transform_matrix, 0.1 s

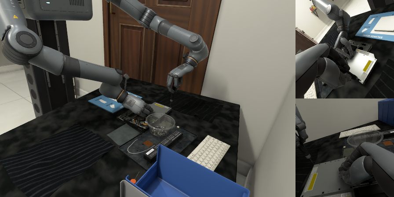R 473 162 533, 25 74 -63, 95 -32 1, 0, tips 17 39 122, 24 50 125, 6 44 71, -13 40 63. L 527 277 625, -1 -7 -100, 39 92 -6, 7, tips 17 -34 123, 24 -57 124, 6 -59 124, -14 -43 56. Base. Camera 883 -468 960, -50 74 -44, 81 59 7
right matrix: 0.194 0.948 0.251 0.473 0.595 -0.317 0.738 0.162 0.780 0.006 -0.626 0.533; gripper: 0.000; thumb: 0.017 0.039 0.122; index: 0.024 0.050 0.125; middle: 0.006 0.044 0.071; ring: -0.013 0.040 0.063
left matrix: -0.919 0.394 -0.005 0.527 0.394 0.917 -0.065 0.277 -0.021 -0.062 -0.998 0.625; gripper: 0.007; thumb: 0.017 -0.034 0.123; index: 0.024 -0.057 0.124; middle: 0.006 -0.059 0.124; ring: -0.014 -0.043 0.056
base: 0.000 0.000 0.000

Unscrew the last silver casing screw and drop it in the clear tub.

right matrix: 0.194 0.948 0.251 0.473 0.598 -0.317 0.736 0.161 0.777 0.007 -0.629 0.530; thumb: 0.016 0.039 0.122; index: 0.024 0.052 0.125; middle: 0.006 0.044 0.072
left matrix: -0.620 0.784 -0.027 0.527 0.784 0.616 -0.078 0.278 -0.044 -0.069 -0.997 0.626; gripper: 0.000; thumb: 0.022 -0.069 0.106; index: 0.023 -0.039 0.116; middle: 0.006 -0.039 0.112; ring: -0.013 -0.042 0.057
